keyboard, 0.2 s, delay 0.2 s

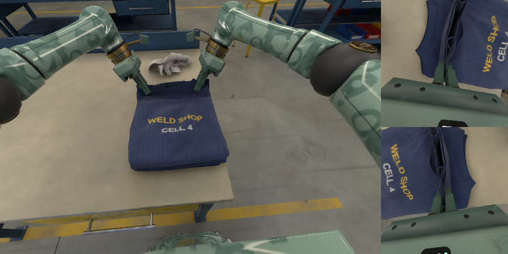R 25 361 436, -41 88 -23, -11 20 97, 7. L -154 365 424, 42 90 -14, 11 -21 -97, 6. Base. Head -6 54. Camera 1261, 0 81 58, 100 0 0

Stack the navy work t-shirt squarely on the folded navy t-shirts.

R> r1 w1 x1 L> w1 x1
